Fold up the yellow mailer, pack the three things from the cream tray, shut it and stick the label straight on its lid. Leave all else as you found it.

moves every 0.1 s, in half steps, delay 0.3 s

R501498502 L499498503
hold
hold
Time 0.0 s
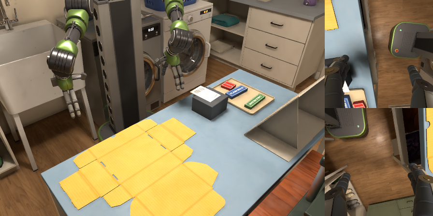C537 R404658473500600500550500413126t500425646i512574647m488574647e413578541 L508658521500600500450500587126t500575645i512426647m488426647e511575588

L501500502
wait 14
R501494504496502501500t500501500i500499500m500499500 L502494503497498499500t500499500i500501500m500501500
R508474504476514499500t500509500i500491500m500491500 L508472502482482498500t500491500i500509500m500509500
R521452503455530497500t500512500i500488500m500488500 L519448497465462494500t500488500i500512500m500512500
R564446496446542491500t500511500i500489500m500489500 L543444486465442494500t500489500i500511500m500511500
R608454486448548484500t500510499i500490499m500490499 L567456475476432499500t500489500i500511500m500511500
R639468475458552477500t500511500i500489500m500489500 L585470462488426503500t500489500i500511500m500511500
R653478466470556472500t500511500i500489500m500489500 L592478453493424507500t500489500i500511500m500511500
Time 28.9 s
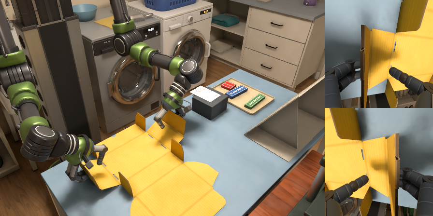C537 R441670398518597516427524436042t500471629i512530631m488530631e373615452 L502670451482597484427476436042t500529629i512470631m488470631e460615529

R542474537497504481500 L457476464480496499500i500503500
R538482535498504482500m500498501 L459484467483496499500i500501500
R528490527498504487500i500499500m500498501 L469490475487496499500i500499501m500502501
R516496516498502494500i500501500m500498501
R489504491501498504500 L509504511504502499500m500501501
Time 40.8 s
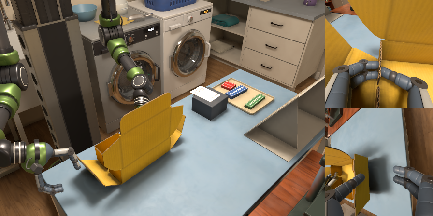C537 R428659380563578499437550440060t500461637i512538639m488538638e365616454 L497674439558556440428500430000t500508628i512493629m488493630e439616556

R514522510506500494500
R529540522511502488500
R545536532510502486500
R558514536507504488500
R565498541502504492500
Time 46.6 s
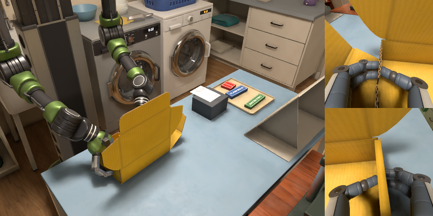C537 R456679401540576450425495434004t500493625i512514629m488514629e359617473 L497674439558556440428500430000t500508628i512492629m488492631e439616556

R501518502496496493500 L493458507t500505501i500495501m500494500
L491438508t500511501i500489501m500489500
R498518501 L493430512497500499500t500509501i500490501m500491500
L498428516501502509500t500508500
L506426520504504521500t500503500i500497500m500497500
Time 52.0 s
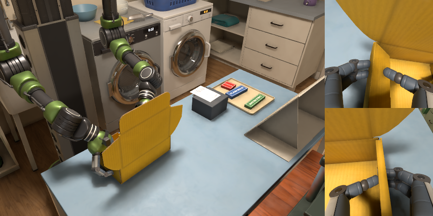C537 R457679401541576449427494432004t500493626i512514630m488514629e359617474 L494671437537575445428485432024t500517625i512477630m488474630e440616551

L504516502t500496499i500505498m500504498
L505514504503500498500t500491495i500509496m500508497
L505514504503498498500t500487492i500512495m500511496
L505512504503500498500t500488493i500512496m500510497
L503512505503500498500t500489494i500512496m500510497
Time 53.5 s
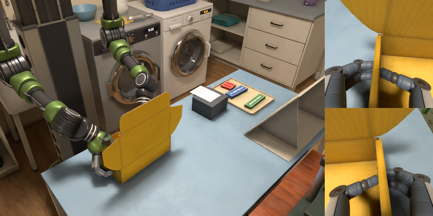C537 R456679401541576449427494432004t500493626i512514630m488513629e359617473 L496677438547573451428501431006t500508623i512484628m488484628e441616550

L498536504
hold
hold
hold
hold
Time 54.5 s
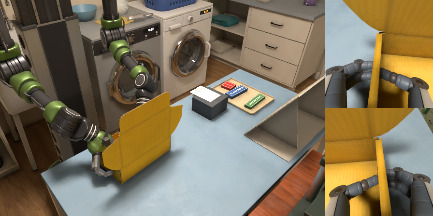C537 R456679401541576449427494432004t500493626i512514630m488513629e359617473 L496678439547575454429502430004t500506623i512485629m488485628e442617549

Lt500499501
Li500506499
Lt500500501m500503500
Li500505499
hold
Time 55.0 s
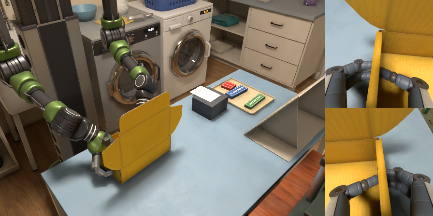C537 R456679401541576449427494432004t500493626i512514630m488513629e359617473 L496679439547576455429503430005t500507625i512485629m488485628e442617549

hold
L498534501
hold
hold
R501518502t500507495i500491496m500493497 L498530501i500504499m500502499
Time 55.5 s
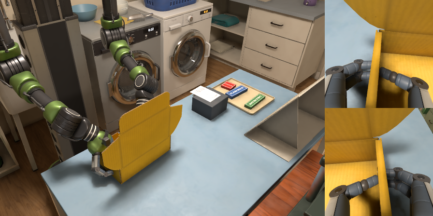C537 R456679401541576449427494432004t500493626i512514630m488513629e359617473 L496679439547576455429503430006t500507626i512484629m488484629e442617549

R501516502t500503499i500497499m500497499 L498526501i500502500m500501500
R501514502t500499500i500501500m500501500 L498522501t500501500i500499500m500499500
Rt500498500i500502500m500502500 L498518501t500502500i500498500m500498500
R501512502t500497500i500503500m500503500 L500514500t500504500i500497500m500497500
R500508500t500496500i500504500m500504500 L501508502t500505500i500496500m500496500
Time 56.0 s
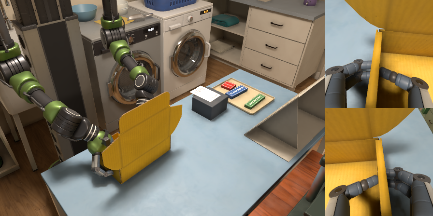C537 R456679401541576449427494432005t500492626i512514630m488514629e359617473 L496679439547576456429502429006t500507626i512484630m488484629e442617549

R498496501t500484502i500512500m500513500 L501496502t500515502i500489500m500488500
R498480501t500491503i500504501m500505501 L501480504t500510503i500495501m500495501
R493454507t500486502i500510500m500510501 L497454509t500515503i500490501m500489502
R484428513t500483507i500515509m500515510 L491430518t500519509i500485512m500485513
R473416518502500499500t500476517i500518515m500521516 L484418527498500501500t500523516i500481515m500478516
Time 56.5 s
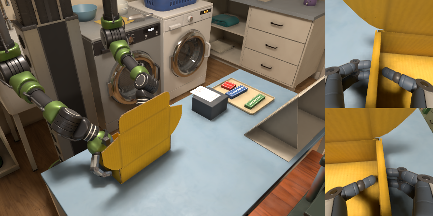C537 R456678401541576450427494432023t500482627i512523630m488522630e358617474 L496679439546576454428502430025t500517627i512476630m488476630e442617550

R465416516506500501500t500473515i500521513m500524513 L486416536503500505500t500524514i500478512m500475512
R457422514512500507500t500476509i500525508m500527507 L487422545509500511500t500526508i500475506m500474505
R450428514519500511500t500474502i500529503m500527502 L489428553517500515500t500527503i500476503m500476502
R442432514524500515500t500479501i500523501m500521501 L488432558521498517500t500520502
R442438514524500515500m500512500 L490438557519498518500i500490500m500491500
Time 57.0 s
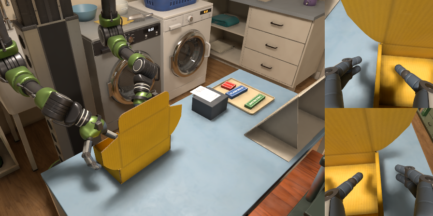C537 R451661404542577452428496431086t500448645i512550646m488553646e353616479 L493661445544577454427500431089t500552645i512447646m488444646e437615557

R458458509517500511500t500492500i500505500 L492458542513498513500t500507500i500494500
R479480504 L496480522t500504499i500496499
R494494502 L498496508504500502500
hold
hold
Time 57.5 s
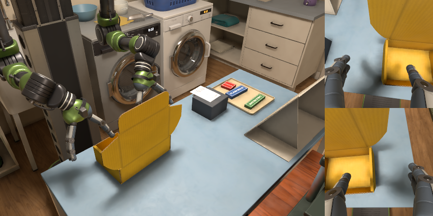C537 R440650407535586463428500431126t500425646i512574647m488574647e354616480 L491650455535586463428500431126t500574646i512427647m488426647e435615558

hold
hold
hold
hold
hold
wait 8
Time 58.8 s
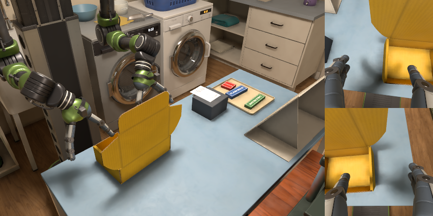C537 R440649407535586463428500431126t500424646i512574647m488574647e354616480 L491650455535587464428500431126t500575645i512426646m488426647e435615557

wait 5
R502488489519508497500t500505500i500495500m500495500 L523496549500488500500t500495500i500505500m500504500
R506474477539516493500t500512500i500488500m500488500 L549492592499484496500t500488500i500513500m500512500
R508464468552522492500 L567494612509504477500t500488500i500512500
R507464467555522492500t500510499i500490499m500490499 L573496598522534457500t500489500i500512500m500510499
R508464466555522492500t500510499i500490499m500490499 L578498585534556443500t500489500i500512500m500510500
R508466466555522492500t500511500i500490500m500489500 L581500578541566442500t500489500i500512500m500511500
R508466466553522493500t500512500i500489500m500488500 L584500576546570446500t500489500i500512500m500512500
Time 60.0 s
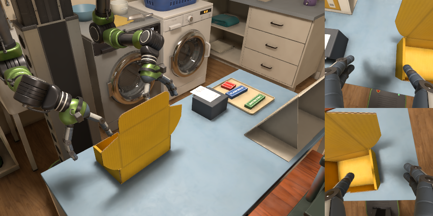C537 R442645403535592481422517440110t500436646i512563647m488563647e359617474 L500649470542584467429507430108t500563646i512439647m488438647e429614560

R507466467553522493500t500512500i500488500m500488500 L583502577549570451500t500489500i500505500m500511500
R507464467553524493500t500512500i500489500m500488500 L583500577551572454500t500496500i500505500m500504500
R506466469555524492500t500512500i500488500m500488500 L583500577553572457500t500496500m500504500
R506466469555524492500t500512500i500488500m500488500 L583498574555574463500t500497500i500504500
R508468468555522492500t500512500i500488500m500488500 L582500573555574468500t500498500i500502500
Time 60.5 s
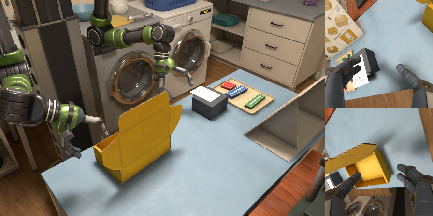C537 R444638396540591514415542468076t500453646i512546647m488546647e368616458 L518649487558574465419555481077t500547646i512453647m488453647e427614554

R507468467553522493500t500512500i500488500m500488500 L582498573556576472500t500496500i500504500m500503500
R508468468553522493500t500508500i500492500m500493500 L581498571558576476500t500500499i500501500m500501500
R506468469552524492500t500507498i500494499m500495499 L581498571559578480500i500499500
R506468469554524491500t500503500i500497500m500497500 L580498569559578485500t500501500
R506468469554524491500t500505499i500496499m500496499 L579496568560578489500i500499500
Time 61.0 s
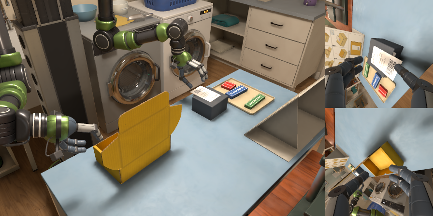C537 R446630389549576542415553504042t500471646i512529647m488529647e372613446 L537649503556573461445568549069t500543646i512458647m488457647e435616546

R506468469555522492500t500513496i500489497m500490497 L579496568560580493500
R506470469553522493500t500502500i500498500m500498500 L580496567559580499500
R506470472550522493500t500507498i500493499m500494499 L581496568560580503500
R503478483534516494500t500494503i500503502m500503502 L581500568560578511500
R500490493 L580506567560576518500
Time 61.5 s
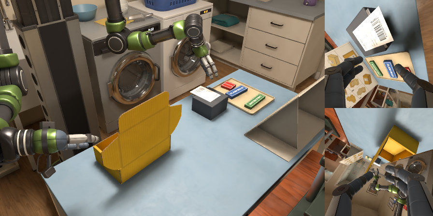C537 R448623382562550560422548541022t500482643i512520645m488520645e372611438 L554649518540585466496538592070t500544645i512457647m488457647e450617541

Rt500494502i500504501 L577520562558574526500
L572536558554568534500
L569564557542550537500
L565580555527528537500
L544562541515510526500
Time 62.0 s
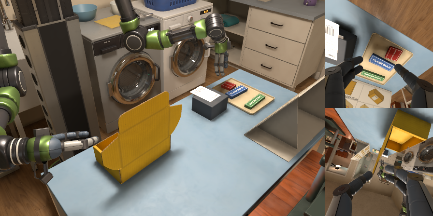C537 R449619379569536563428541556029t500476646i512523647m488522647e372610437 L573653534510599495555499584070t500544646i512457647m488457647e474613537

L521530520
hold
hold
R496498501
hold
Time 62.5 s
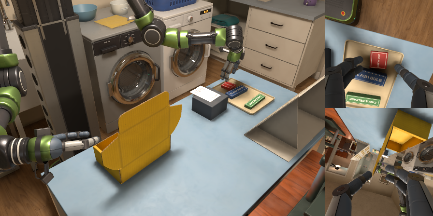C537 R449619379569536562428541556030t500476646i512523647m488523647e372610437 L581664542492599507565500576070t500544646i512457647m488457647e489607536

hold
R498498501
R497498502 L499498503
hold
hold
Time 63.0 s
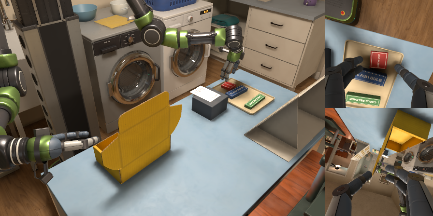C537 R449619379569536563428541556030t500476646i512523647m488523647e372610437 L581664542492599507565500576070t500544646i512457647m488457647e488607536

R497498502
hold
L498498501
L498510501500502500500
L500532500
L501552497500504500500
L501562497
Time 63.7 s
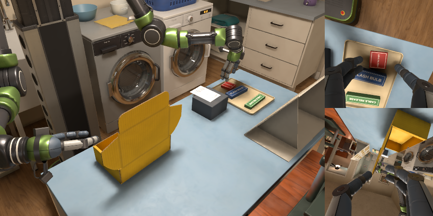C537 R449619379569536563428541556030t500476646i512523647m488523647e372610437 L581664542492599507565500576070t500544646i512457647m488457647e489607536

L499556498
L498540501
L498522501
hold
L498502501
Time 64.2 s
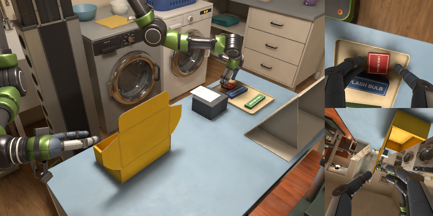C537 R449619379569536563428541556030t500476646i512523647m488523647e372610437 L582674542492599507566500575070t500544646i512457647m488457647e490606536

hold
Lt500495500i500505500m500505500
hold
Lt500495500i500505500
Lt500495500i500505500m500505500
Lt500495500i500505500m500505500
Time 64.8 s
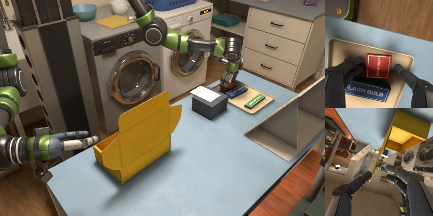C537 R449619379569536563428541556030t500476646i512523647m488523647e372610437 L582677542492599507566500575069t500543646i512457647m488457647e490606536

Lt500495500i500505500m500505500
Lt500495500i500505500m500505500
Lt500500499i500501500m500505500
Lt500501500m500505500
Lt500496500i500502500m500502500
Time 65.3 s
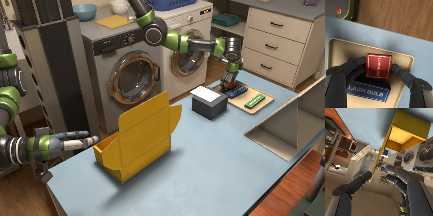C537 R449619379569536563428541556030t500476646i512523647m488523647e372610437 L582677542492599507566500575054t500535646i512465647m488464647e490606536

Lt500491499i500505499m500503499
Lt500488498i500507499m500505499
Lt500490498i500508499m500506499
Lm500507499
hold
hold
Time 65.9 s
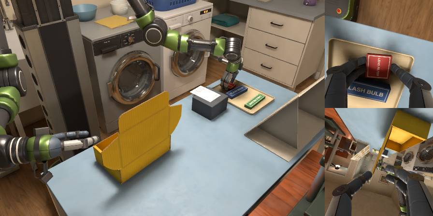C537 R449619379569536563428541556030t500476646i512523647m488523647e372610437 L582677542492599507566500575051t500534645i512465647m488465646e490606536

hold
hold
L497498502
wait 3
L497478499
L496454498499500496500
L488414493498502482500
L476382485492500467500
L463378477479484454500
L451396470461464449500
